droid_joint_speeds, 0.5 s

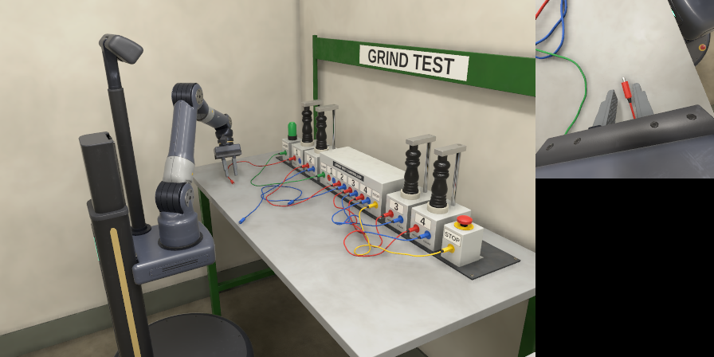R joints -47 34 82 -15 86 148, 366 249 893, -5 -43 -90, -99 12 0, 28. Torso joints 395. Base. Camera -246 -1477 1581, 38 85 -37, 90 -43 -5

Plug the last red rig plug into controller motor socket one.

[0.00, 0.06, 0.06, -0.01, -0.13, 0.02, 0.75, 0.000, 0.000, 0.000, 0.000]
